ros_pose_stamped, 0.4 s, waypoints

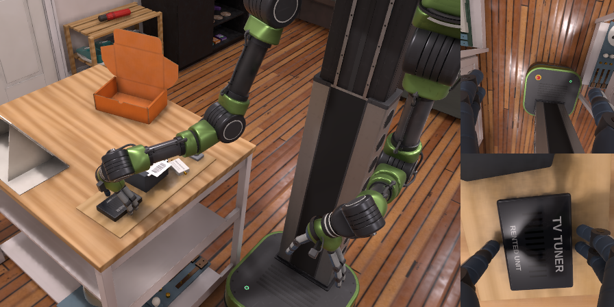R 486 -449 27, -21 -2 -98, -4 100 -1, 96, tips 0 -57 146, 12 56 147, -12 56 147. L 365 174 117, 5 0 -100, 4 -100 0, 126, tips 0 75 145, 12 -74 147, -12 -74 147. Base. Camera 1098 394 1051, -64 -45 -63, -61 79 6
right_pose: {position: {x: 0.4856, y: -0.4485, z: 0.0273}, orientation: {x: 0.020, y: -0.994, z: 0.006, w: 0.105}}
right_gripper: {position: 0.0958}
right_thumb: {thumb_x: 0.0000, thumb_y: -0.0571, thumb_z: 0.1456}
right_index: {index_x: 0.0115, index_y: 0.0561, index_z: 0.1467}
right_middle: {middle_x: -0.0115, middle_y: 0.0556, middle_z: 0.1466}
left_pose: {position: {x: 0.3654, y: 0.1742, z: 0.1174}, orientation: {x: -0.999, y: -0.019, z: -0.026, w: 0.000}}
left_gripper: {position: 0.1261}
left_thumb: {thumb_x: 0.0000, thumb_y: 0.0750, thumb_z: 0.1453}
left_index: {index_x: 0.0115, index_y: -0.0740, index_z: 0.1469}
left_middle: {middle_x: -0.0115, middle_y: -0.0739, middle_z: 0.1467}
base: {forward: 0.0000, left: 0.0000, turn_left: 0.000}

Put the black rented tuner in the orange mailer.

right_pose: {position: {x: 0.4855, y: -0.4485, z: 0.0274}, orientation: {x: 0.020, y: -0.994, z: 0.006, w: 0.105}}
right_gripper: {position: 0.0812}
right_thumb: {thumb_x: 0.0000, thumb_y: -0.0489, thumb_z: 0.1456}
right_index: {index_x: 0.0115, index_y: 0.0480, index_z: 0.1467}
right_middle: {middle_x: -0.0115, middle_y: 0.0476, middle_z: 0.1465}
left_pose: {position: {x: 0.3654, y: 0.1743, z: 0.1175}, orientation: {x: -0.999, y: -0.019, z: -0.026, w: 0.000}}
left_thumb: {thumb_x: 0.0000, thumb_y: 0.0746, thumb_z: 0.1457}
left_index: {index_x: 0.0115, index_y: -0.0743, index_z: 0.1467}
left_middle: {middle_x: -0.0115, middle_y: -0.0742, middle_z: 0.1465}
base: {forward: -0.0001, left: 0.0000, turn_left: 0.000}
